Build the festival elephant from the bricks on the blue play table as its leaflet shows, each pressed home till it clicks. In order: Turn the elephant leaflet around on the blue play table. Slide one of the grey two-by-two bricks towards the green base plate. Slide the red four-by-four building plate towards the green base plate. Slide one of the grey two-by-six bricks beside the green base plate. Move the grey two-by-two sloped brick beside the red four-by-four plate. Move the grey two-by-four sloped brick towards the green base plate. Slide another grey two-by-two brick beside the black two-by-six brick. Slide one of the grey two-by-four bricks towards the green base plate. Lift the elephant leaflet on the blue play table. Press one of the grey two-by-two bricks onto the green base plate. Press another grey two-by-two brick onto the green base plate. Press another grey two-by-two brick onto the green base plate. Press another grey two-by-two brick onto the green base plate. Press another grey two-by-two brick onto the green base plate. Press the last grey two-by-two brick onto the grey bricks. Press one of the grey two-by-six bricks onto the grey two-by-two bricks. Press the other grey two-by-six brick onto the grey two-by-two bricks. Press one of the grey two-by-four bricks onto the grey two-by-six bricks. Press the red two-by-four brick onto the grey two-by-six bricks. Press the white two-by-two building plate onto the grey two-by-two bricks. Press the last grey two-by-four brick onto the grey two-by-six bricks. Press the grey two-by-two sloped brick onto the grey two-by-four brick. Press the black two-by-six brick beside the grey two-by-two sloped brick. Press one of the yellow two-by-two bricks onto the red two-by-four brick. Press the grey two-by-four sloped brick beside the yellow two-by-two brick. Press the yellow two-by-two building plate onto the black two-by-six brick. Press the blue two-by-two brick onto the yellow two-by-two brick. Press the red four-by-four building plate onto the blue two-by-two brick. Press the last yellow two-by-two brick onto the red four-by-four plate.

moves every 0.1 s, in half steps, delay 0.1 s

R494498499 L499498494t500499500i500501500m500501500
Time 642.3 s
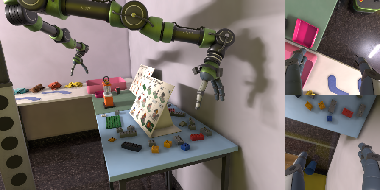C515 R561560436500600500579500562126t500425646i512574647m488574647e493476451 L350560704500600500421500438126t500575645i512426647m488426647e349479633

L494506491t500491500i500509500m500509500e499516494
L485520487500498500500t500488500i500512500m500512500
L471542480500496500500t500489500i500511500m500511500
R494496499 L459564473500494500500t500489500i500511500m500511500
L444586464501494498500t500489500i500511500m500511500
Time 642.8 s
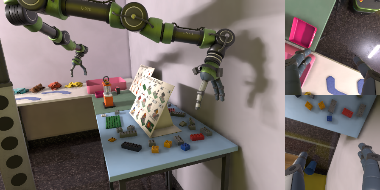C515 R561560436500600500579500562126t500425646i512574647m488574647e492477451 L347566702500600500423500437104t500561646i512440647m488440647e347486631

L432604454503494497500t500489500i500511500m500511500
L428604447502510491500t500489500i500511500m500511500
L429588443500536484500t500489500i500511500m500511500
L434556446500556482500t500489500i500511500m500511500
L435522451504564483500t500489500i500511500m500511500
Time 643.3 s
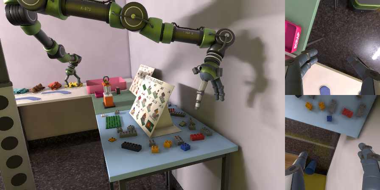C515 R561560436500600500579500562126t500425646i512574647m488574647e492477451 L334585693506600500417505444073t500546646i512456647m488456647e340507620

L438486461512562489500t500489500i500512500m500512500
L438458465518560496500t500488500i500512500m500512500
L440432465521554503500t500488500i500512500m500512500
L441412460525550509500t500487500i500513500m500513500
L442398456526544513500t500487500i500513500m500513500
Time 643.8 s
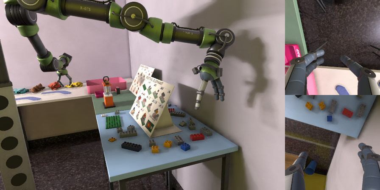C515 R561560436500600500579500562126t500425646i512574647m488574647e492477452 L321580684512599505402513486039t500528646i512473647m488473647e333528600

L445390449526540516500t500495499i500504499m500504499
L447384442525536519500t500487495i500510497m500510497
L450380436523532521500t500495499i500504499m500504499
L453380429524528523500t500489497i500509498m500509498
L455380422522524526500t500503502i500500501m500500501
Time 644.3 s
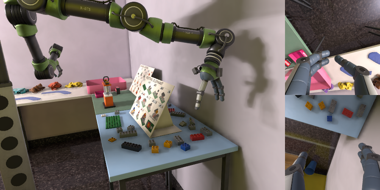C515 R561560436500600500579500562126t500425646i512574647m488574647e492477452 L309556673503598522401500516012t500514644i512485645m488485645e331538582

L461390421522520524500t500498500i500502500m500502500
L466402426518516523500t500506502i500497501m500497501
L475424438514512517500i500498501m500498501
L481442453509508514500
L487466470506504509500
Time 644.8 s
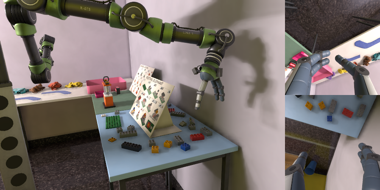C515 R561560436500600500579500562126t500425646i512574647m488574647e492477452 L302534657491593536406480528014t500516645i512485646m488485646e330543569

L492482485
L495496495
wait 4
L496500499
hold
hold
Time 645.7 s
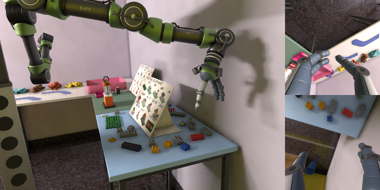C515 R561560436500600500579500562126t500425646i512574647m488574647e492477452 L301531655489592537407477528015t500517645i512485646m488485646e331543567

hold
B500500499
B500499494
B501498483
B502497471
B502495459
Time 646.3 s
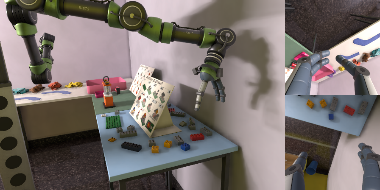C515 R560559430500600500580500560126t500425646i512574647m488574647e492477449 L306531656490592538408477531015t500517645i512485646m488485646e332543567

L500498498 B502494449
B503493440
B503492432
B503491426
B503490421
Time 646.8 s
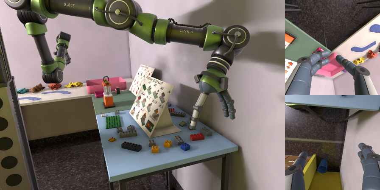C515 R547560387500600500591500542126t500425646i512574647m488574647e485477422 L344531660498592539416477549015t500517645i512485646m488485646e350543568

B504490418
B504490416
B504491416
B504491418
B504491422
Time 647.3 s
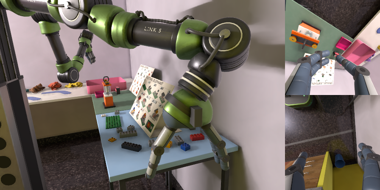C515 R514560331500600500599500514126t500425646i512574647m488574647e465477383 L399531651509592538434477571015t500517645i512485646m488485646e378543562

B503491428
B503492435
B502493444
B502495454
B502496464
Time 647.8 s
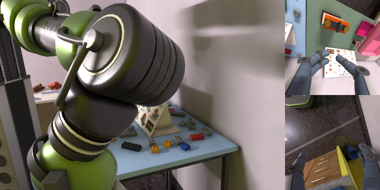C515 R476560295500600500600500490126t500425646i512574647m488574647e439477356 L439531633518592535452477585015t500517645i512485646m488485646e399543551

B502497476
B501499488
B504502497
B514508500
B528514500
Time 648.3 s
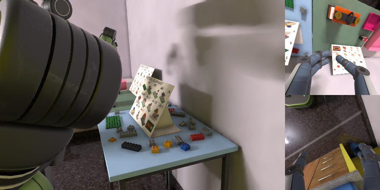C515 R467560289500600500599500485126t500425646i512574647m488574647e432477350 L450530628520592534457477587015t500517645i512485646m488485646e407543547

B540519500
B546522501
B547523501
B542521500
B533517500
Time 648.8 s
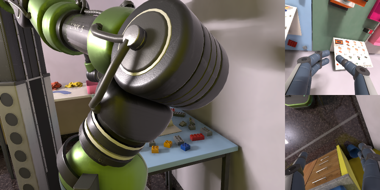C515 R490560296499600500599501485126t500425646i512574647m488574647e451477356 L473531635519592534457477588015t500517645i512485646m488485646e425543553

B519510500
hold
hold
hold
hold
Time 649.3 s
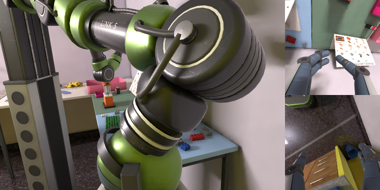C515 R495559298500600500599500485126t500425646i512574647m488574647e461477358 L478531638520592534457477587015t500517645i512485646m488485646e435543556

hold
hold
hold
hold
hold
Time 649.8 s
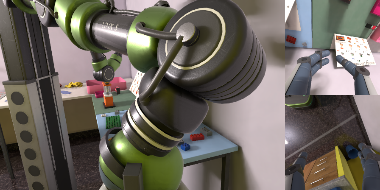C515 R497560298500600500599500485126t500425646i512574647m488574647e461477359 L480531638520592534457477588015t500517645i512485646m488485646e435543556

hold
hold
hold
R515492505499496496500t500502500i500498500m500498500e501522512
R534484506496492493500t500511500i500489500m500489500e508524515
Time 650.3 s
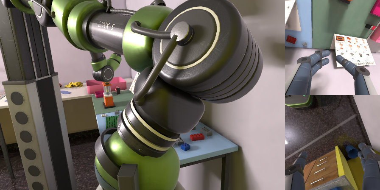C515 R496560298500600500599500485126t500426646i512573647m488573647e461478359 L479531637520592534457477588015t500517645i512485646m488485646e435543556

R562474510494484485500t500512500i500488500m500488500
R587464512492478481500t500511499i500489499m500489499
R612452521490470474500t500510499i500490499m500490499
R634440530489464470500t500511500i500489500m500489500
R641434543488460468500t500512500i500488500m500488500
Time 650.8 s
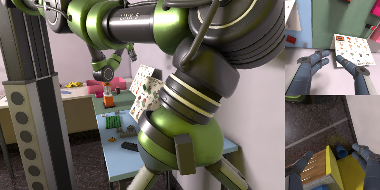C515 R514553300513599496599487500097t500442645i512556646m488556646e464480363 L479531637520592534457477588015t500517645i512485646m488485646e435543556

R643428551486460468500t500513500i500488500m500488500
R637424560486460468500t500512500i500488500m500488500
R629422570486458468500t500512500i500488500m500488500
R623420580486456468500t500512500i500488500m500488500
R617418586487456470500t500512500i500488500m500488500
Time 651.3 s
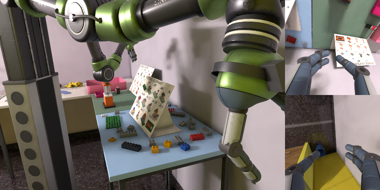C515 R545538312537593495589466531061t500460646i512539647m488539647e471485373 L479531638520592534457477588015t500517645i512485646m488485646e435543556

R611418595487456470500t500504500i500497500m500497500
R604418603487456472500t500512497i500491498m500491498
R596418611487456472500t500502500i500498500m500498500
R587420617485454473500t500510498i500492499m500492499
R579420625485454473500t500498501i500500501m500500501
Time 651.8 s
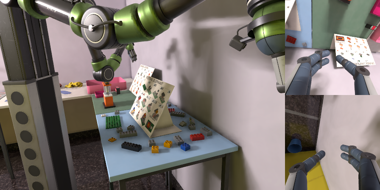C515 R571518336558582503562454564037t500473645i512528646m488528646e477491386 L479531638520592534457477588015t500517645i512485646m488485646e435543556

R570422632486454475500
R561426640486454477500
R552428644486452477500
R543434648486452477500
R536438652486452477500
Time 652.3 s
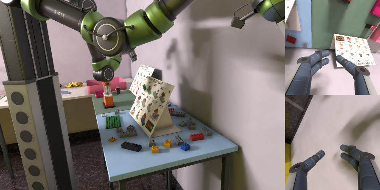C515 R585503366568571516527455585039t500471645i512528647m488528647e480497399 L479531638520592534457477588015t500517645i512485646m488485646e435543556

R526442656485452479500
R518448658485452479500
R511454662485452481500
R503462664485450481500
R496468665484450483500
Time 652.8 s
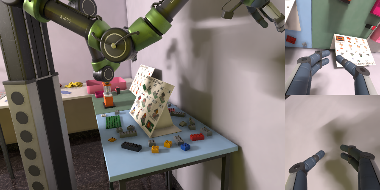C515 R589492397570564532493463592040t500471645i512528647m488528647e481501410 L479531638520592534457477588015t500517645i512485646m488485646e435543556

R487474665484450483500
R481482665484450485500
R475490664484450485500
R468500663485450487500
R462508663485450487500
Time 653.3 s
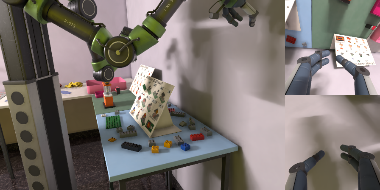C515 R586488434562562548455477586040t500471645i512528647m488528647e480507424 L479531638520592534457477588015t500517645i512485646m488485646e435543556

R458516662483452490500
R453524659484452492500
R448532656484452493500
R443540653484450493500
R438548648485450495500
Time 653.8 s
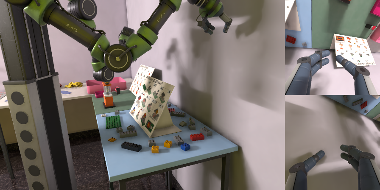C515 R577493469546565560426491567040t500471645i512528647m488528647e475512437 L479531638520592534457477588015t500517645i512485646m488485646e435543556

R435554645485452495500
R432560639483454498500
R427566636483454498500
R424572631484454500500
R419576626484454500500
